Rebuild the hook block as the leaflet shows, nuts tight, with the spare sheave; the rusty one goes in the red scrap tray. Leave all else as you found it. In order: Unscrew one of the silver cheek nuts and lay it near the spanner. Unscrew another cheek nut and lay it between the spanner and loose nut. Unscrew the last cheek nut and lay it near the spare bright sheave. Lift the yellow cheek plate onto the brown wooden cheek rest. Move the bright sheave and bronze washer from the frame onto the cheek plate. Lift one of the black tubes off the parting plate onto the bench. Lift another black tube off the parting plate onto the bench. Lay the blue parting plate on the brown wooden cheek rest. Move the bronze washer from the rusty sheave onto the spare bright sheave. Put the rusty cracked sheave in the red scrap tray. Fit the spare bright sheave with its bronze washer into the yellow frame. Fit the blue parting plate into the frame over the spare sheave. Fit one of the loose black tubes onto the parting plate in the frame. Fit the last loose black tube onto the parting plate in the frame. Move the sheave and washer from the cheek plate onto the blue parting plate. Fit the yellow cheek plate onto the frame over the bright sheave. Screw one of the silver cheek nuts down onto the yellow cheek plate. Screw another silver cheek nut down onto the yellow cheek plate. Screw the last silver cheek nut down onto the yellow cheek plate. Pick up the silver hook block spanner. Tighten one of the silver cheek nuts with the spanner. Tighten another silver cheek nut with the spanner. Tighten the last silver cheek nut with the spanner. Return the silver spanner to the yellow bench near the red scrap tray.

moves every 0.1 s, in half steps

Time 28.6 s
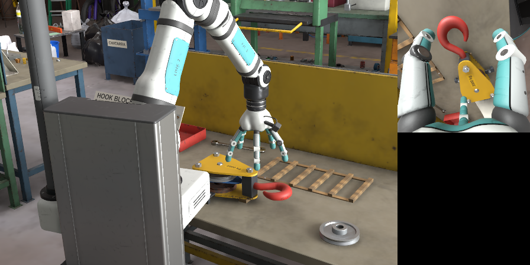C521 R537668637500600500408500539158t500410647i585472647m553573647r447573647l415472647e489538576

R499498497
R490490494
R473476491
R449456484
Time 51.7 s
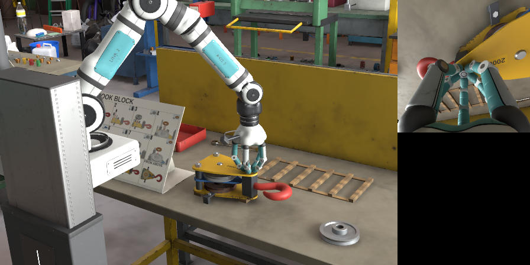C521 R532681641500600500524500597015t500484645i515495645m509512645r492512645l486496645e462546625

R497498498498396499500
R497498498498396499500
R497498498500394500500
R497498498500394500500
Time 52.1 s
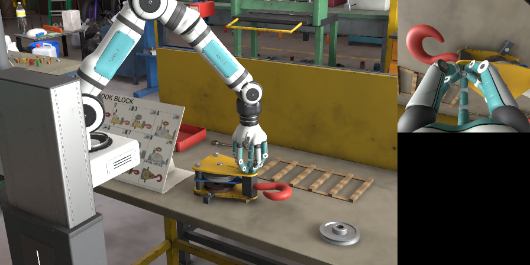C521 R532681642500600500449500586015t500483646i515495645m509512645r492512645l486495645e462546625

R498498496500394500500
R498498496500394500500
R498498496500394500500
R498498496500394500500
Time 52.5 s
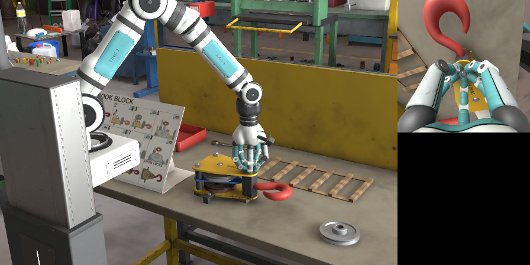C521 R532681642500600500403500524015t500483646i515495645m509512645r492512645l486495645e461546625

R498498496500422500500
R499498497500464500500
hold
hold
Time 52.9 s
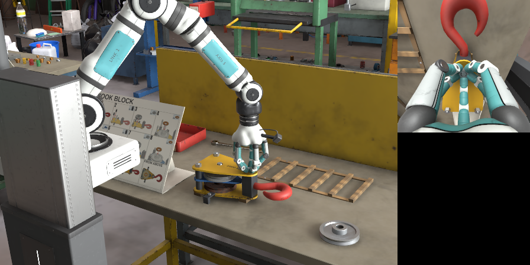C521 R531681642500600500400500498015t500483646i515495645m509512645r492512645l486495645e462546625

R499496497500504500500t500508496i488501494m495491495r506492495l511502495
R499494497500506500500t500502499i496500499m499497499r502498499l503501499
R499492497500512500500t500499500i501500500m500501500r500501500l500500499
R499492497500522500500l500500499
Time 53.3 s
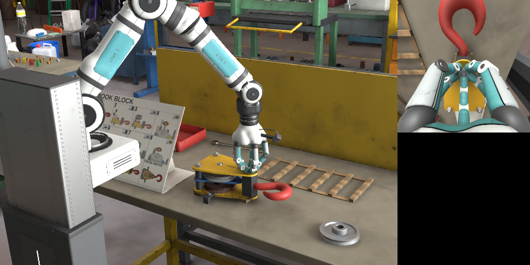C521 R531680641500600500400500504018t500481646i516495646m509513645r491513646l484495646e461546625

R499494497498556499500t500500499i501500499m500501499r500500499l500500499
R498496499498588499500t500499499m501501499r499500499l500499499
R498498499500602500500t500497500i503499500m502503500r498502499l499498499
R498500499500606500500t500493501i507498501m505506501r494506500l493497500
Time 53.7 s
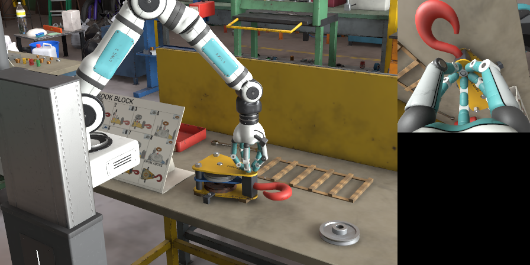C521 R531680641500600500422500563022t500480646i518494645m510515645r490515645l482494645e461546625

R499500497501606498500i507497501m505506502r493508501
R498498499501606498500t500495501i506498501m504505502r495506502
R498498499500606500500m502503501
R498498499500606500500t500499500
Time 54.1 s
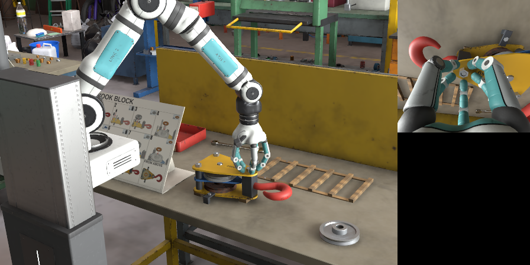C521 R532680641500600500490500599036t500474647i524492646m515520647r484522646l476492646e461546625

R498498499500604500500l499500501
R498498499500604500500m501501500
R498500499500606500500
R498498499500606500500
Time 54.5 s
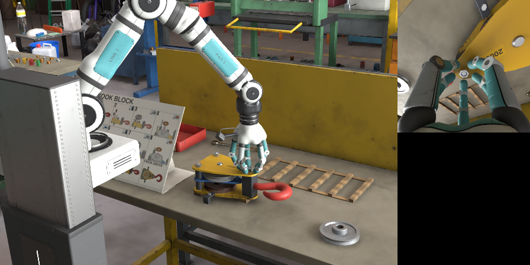C521 R531680641500600499563500578037t500474646i525492646m516521647r484522647l475491647e461546625

R498498499500606500500
R498498499501606498500
R498498499501606498500
R498498499500604500500
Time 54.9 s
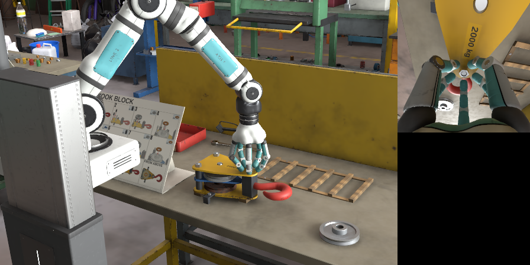C521 R532680641500600500600500510037t500474646i525492646m516521647r484522647l475492647e461546625

R498498499500604500500
R498500499500606500500
R498498499501606498500
R498498499501606498500
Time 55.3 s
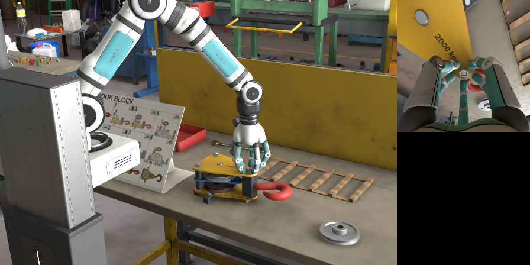C521 R532680641500600500577500437037t500474646i525492646m516521647r484522647l475492647e461546625

R498498499500606500500
R498498499500606500500
R498498499500604500500
R498498499501604498500
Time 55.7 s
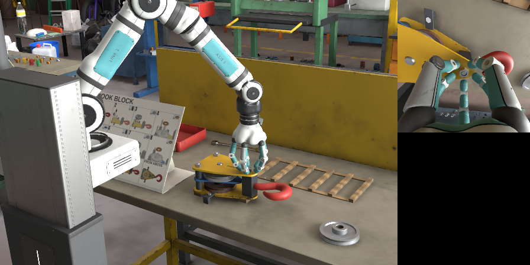C521 R532680641500600500510500401037t500474646i525492646m516521647r484522647l475492647e461546625

R499498497501606498500
R498498499500606500500
R498498499500606500500
R498500499500604500500
